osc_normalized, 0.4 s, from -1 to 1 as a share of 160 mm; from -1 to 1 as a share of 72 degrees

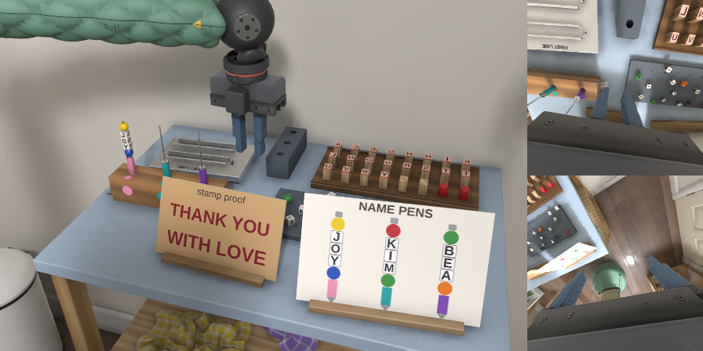R 718 -255 328, 0 0 -100, 0 -100 0, 110. L 791 251 120, -1 0 -100, 11 -99 0, 23. Camera 154 -184 553, 71 46 -54, 52 -85 -3

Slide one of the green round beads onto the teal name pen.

[0.002, -0.001, -0.001, 0.000, 0.000, 0.000, -1.00, 0.119, -0.305, -0.364, 0.000, 0.002, 0.075, 0.58]
